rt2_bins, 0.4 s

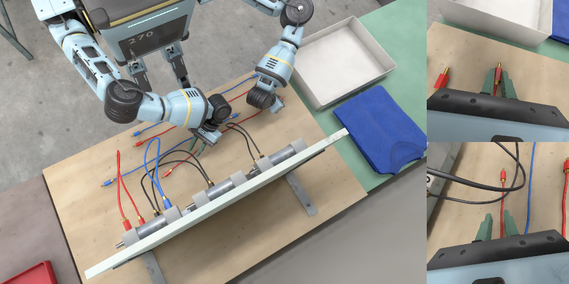R 524 -57 895, 27 -61 -74, -91 -40 -1, 25. L 479 364 866, -5 68 -73, 100 8 0, 15. Base. Camera 783 -145 1853, -26 17 -95, 47 88 3

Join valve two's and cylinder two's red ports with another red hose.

0 128 128 128 128 128 128 196 126 138 134 128 128 128 255 128 128 128
